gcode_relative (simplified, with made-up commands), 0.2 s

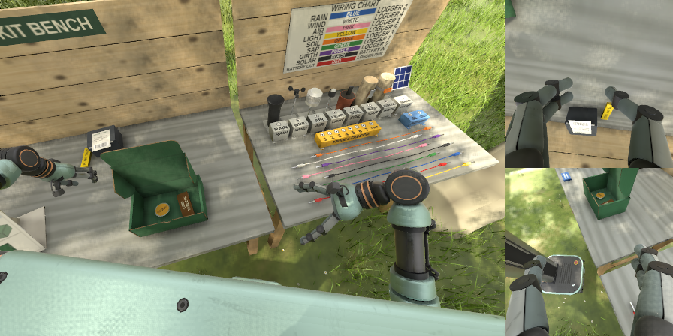R 337 -102 249, -6 74 -67, 100 8 -1, 126, tips 0 -74 146, 12 74 146, -12 73 147. L 417 677 119, 29 8 -95, -44 89 -6, 47, tips 0 33 145, 12 -31 146, -12 -31 146. Base. Head 7 56. Camera 122 8 761, 55 7 -83, 12 -99 0

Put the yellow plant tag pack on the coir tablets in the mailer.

T1 G91 G1 X0.3 Y0.9 Z0.0
T2 G91 G1 X0.3 Y0.8 Z-0.7 A-0.1 B0.1 C0.0 S46.4
M100 (base) 14.2 54.5 -1.4
